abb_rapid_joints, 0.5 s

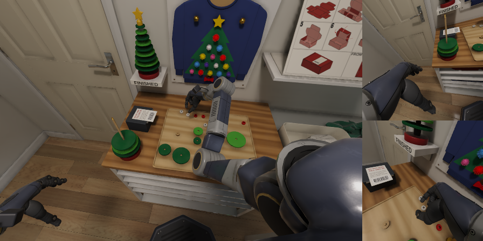R joints -2 40 37 77 14 -88 -23, 593 -267 107, -1 39 -92, 100 2 0, 13, tips 16 27 124, 16 65 125, 7 43 74, -10 40 65, -22 39 59. L joints -63 -45 90 134 61 -81 14, 332 271 167, 0 -26 -97, -100 0 0, 96, tips 15 12 123, 21 -106 124, 4 -106 125, -13 -107 122, -28 -104 102. Torso joints 619. Base. Head -22 50. Camera 104 -28 656, 59 -24 -77, -37 -93 0
T_ROB_R: MoveAbsJ [-1.5,39.9,36.5,76.6,14.0,-87.9,-23.5], vmax, fine, tool0;
T_ROB_R: g_MoveTo 12.5;
T_ROB_R: Set_thumb [15.8,26.7,123.8];
T_ROB_R: Set_index [15.9,65.3,124.7];
T_ROB_R: Set_middle [6.5,43.2,73.7];
T_ROB_R: Set_ring [-9.5,40.2,65.2];
T_ROB_R: Set_little [-21.6,39.2,59.2];
T_ROB_L: MoveAbsJ [-62.9,-44.6,89.6,134.4,61.2,-80.8,13.8], vmax, fine, tool0;
T_ROB_L: g_MoveTo 96.0;
T_ROB_L: Set_thumb [15.1,12.0,123.1];
T_ROB_L: Set_index [21.1,-105.7,124.2];
T_ROB_L: Set_middle [4.0,-106.2,125.3];
T_ROB_L: Set_ring [-12.5,-106.9,121.5];
T_ROB_L: Set_little [-28.1,-104.4,102.2];
Set_torso [618.6];
Set_base [0.0,0.0,0.0];
Set_head [-22.0,50.0];

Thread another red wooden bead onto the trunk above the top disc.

T_ROB_R: MoveAbsJ [7.8,41.8,37.2,60.9,15.6,-79.4,-34.1], vmax, fine, tool0;
T_ROB_R: g_MoveTo 18.6;
T_ROB_R: Set_thumb [15.2,22.8,124.7];
T_ROB_R: Set_index [15.3,70.5,125.3];
T_ROB_R: Set_middle [6.5,43.2,74.7];
T_ROB_R: Set_ring [-9.5,40.3,65.7];
T_ROB_R: Set_little [-21.4,39.2,59.8];
T_ROB_L: MoveAbsJ [-62.8,-44.6,89.6,134.4,61.3,-80.8,13.7], vmax, fine, tool0;
